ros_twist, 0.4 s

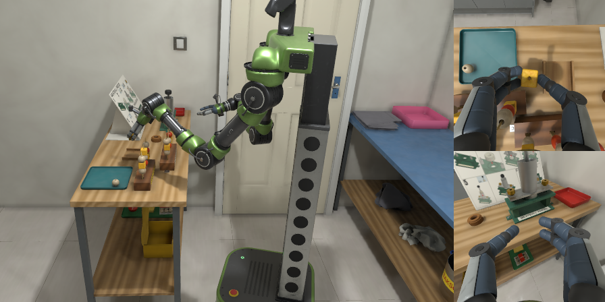R 502 -555 121, 93 -14 -34, -15 -99 0, 32, tips 0 -26 146, 12 24 147, -12 24 147. L 701 -30 164, 54 8 -84, 13 -99 -1, 23, tips 0 20 145, 12 -19 147, -12 -20 147. Base. Camera -45 1581 904, 16 -89 -42, -98 -20 4

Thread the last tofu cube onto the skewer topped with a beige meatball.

right_twist: {linear: {x: 0.000, y: 0.000, z: 0.000}, angular: {x: 0.00, y: 0.00, z: 0.00}}
right_gripper: {position: 0.032}
right_thumb: {thumb_x: 0.000, thumb_y: 0.000, thumb_z: 0.000}
right_index: {index_x: 0.000, index_y: 0.000, index_z: 0.000}
right_middle: {middle_x: 0.000, middle_y: 0.000, middle_z: 0.000}
left_twist: {linear: {x: -0.115, y: -0.144, z: 0.084}, angular: {x: 0.00, y: 0.00, z: 0.22}}
left_gripper: {position: 0.008}
left_thumb: {thumb_x: 0.000, thumb_y: 0.000, thumb_z: 0.000}
left_index: {index_x: 0.000, index_y: 0.000, index_z: 0.000}
left_middle: {middle_x: 0.000, middle_y: 0.000, middle_z: 0.000}
cmd_vel: {linear: {x: 0.000, y: 0.000}, angular: {z: 0.000}}
